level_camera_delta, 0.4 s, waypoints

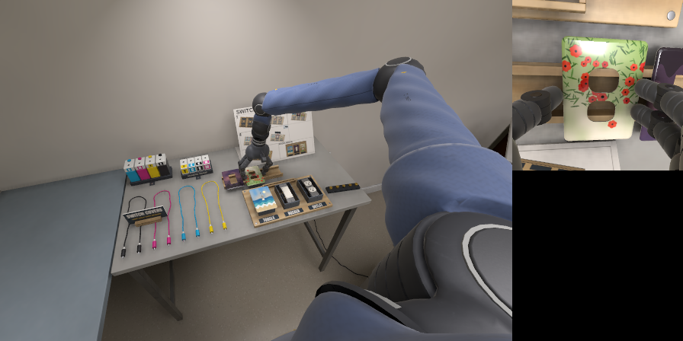R -11 737 765, -12 99 -3, -95 -12 -29, 77, tips 0 -50 176, 15 49 178, -15 49 178. Base. Head -32 43. Camera 1634, 0 69 73, 100 0 0

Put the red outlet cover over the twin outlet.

R500499500500500500483t500511497i500490498m500490498 B500500500
